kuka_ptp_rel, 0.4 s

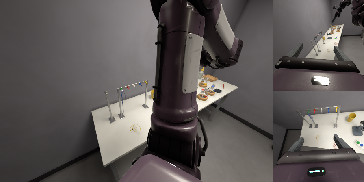R joints 167 14 65 115 82 32 -27, 179 -588 489, 66 -12 -74, -37 -91 -19, 105. L joints 49 44 -18 112 -66 35 -133, 444 44 538, -5 -99 -13, -93 9 -36, 110. Torso joints 817. Camera 94 -80 746, 38 -73 -56, -89 -47 0

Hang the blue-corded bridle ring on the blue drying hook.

R: PTP_REL {A1 -7.13, A2 -5.44, A3 13.50, A4 4.33, A5 -11.34, A6 -7.15, A7 4.09}
R: GRIP(67.3)
L: PTP_REL {A1 -0.04, A2 0.03, A3 -0.09, A4 -0.12, A5 -0.01, A6 0.04, A7 -0.18}
